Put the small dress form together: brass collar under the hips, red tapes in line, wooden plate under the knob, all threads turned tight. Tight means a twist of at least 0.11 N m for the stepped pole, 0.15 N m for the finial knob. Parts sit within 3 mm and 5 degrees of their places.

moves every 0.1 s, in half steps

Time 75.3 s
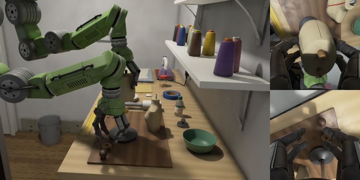C519 R483602417500600500408500538036t519474647i518526646m482526646r482474646e407557415 L491567455513599497596487473066t519542646i518460647m482460646r482542646e418532489

L496502502
L493506505498500499500
L495508506
L496508505
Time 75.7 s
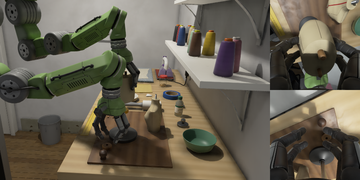C519 R483602416500600500408500538036t519474647i518526646m482526646r482474646e408557415 L491568455513599496595486474066t519542646i518460647m482460646r482542646e417533490

L497508503
L496510502
hold
hold
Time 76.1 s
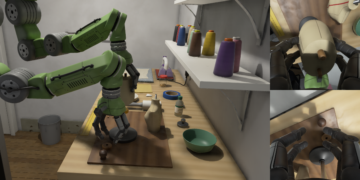C519 R483602416500600500408500538036t519474647i518526646m482526646r482474646e408557415 L491570455513599496595487474066t519542646i518460647m482460646r482542646e417534490

hold
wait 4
L496510502
L496526502
L496536502
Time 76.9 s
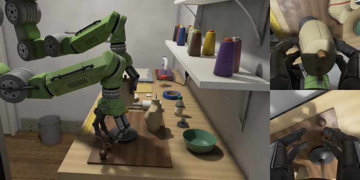C519 R483602416500600500408500538036t519474647i518526646m482526646r482474646e408557415 L490573455513599496595487474066t519542646i518460647m482460646r482542646e417536490

L497534503
L497530503
L497522503t499482498i500530493m500530493r500468493
L496512502t500494500i500510499m500511499r500489499
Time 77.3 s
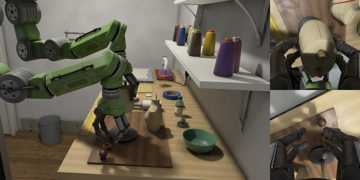C519 R483602416500600500408500538036t519474647i518526646m482526646r482474646e408557415 L491579455513599496596487474066t519542646i518460647m482460646r482542646e416540491

Lt500501500i500499500m500499500r500501500
Lt500501500i500499500m500499500
Lt500501500i500498500m500498500r500501500
Lt500501500i500498500m500498500r500501500
Lt500505500i500493500m500493500r500504500
